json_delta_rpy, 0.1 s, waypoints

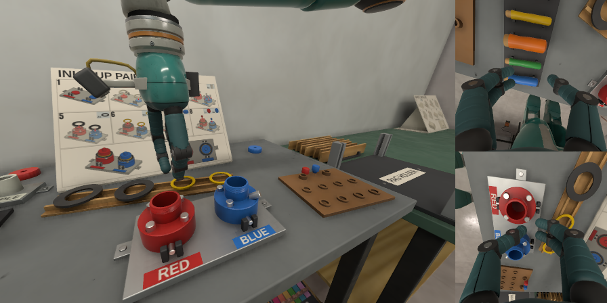R 423 -47 106, 3 -1 -100, 98 17 3, 13, tips 0 -16 146, 12 15 147, -12 14 146. L 396 248 114, -1 2 -100, 29 -96 -2, 53, tips 0 36 146, 12 -35 146, -12 -35 146. Base. Head -23 20. Camera 193 -37 208, 86 -37 -34, -40 -92 0

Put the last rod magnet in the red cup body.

{"right": {"position": {"x": 20.6, "y": 15.4, "z": 5.4}, "grip": 0.31, "thumb": {"thumb_x": 0.0, "thumb_y": -16.9, "thumb_z": 0.0}, "index": {"index_x": 0.0, "index_y": 16.1, "index_z": 0.1}, "middle": {"middle_x": 0.0, "middle_y": 16.7, "middle_z": 0.3}}, "left": {"position": {"x": 0.2, "y": -1.1, "z": 0.3}, "rotation": {"roll": 0.1, "pitch": -0.1, "yaw": -0.3}, "thumb": {"thumb_x": 0.0, "thumb_y": 0.6, "thumb_z": -0.1}, "index": {"index_x": 0.0, "index_y": -0.7, "index_z": 0.0}, "middle": {"middle_x": 0.0, "middle_y": -0.1, "middle_z": 0.0}}, "base": {"forward": -0.4, "left": -0.7, "turn_left": 0.0}, "head": {"pan": 0.1, "tilt": 0.0}}
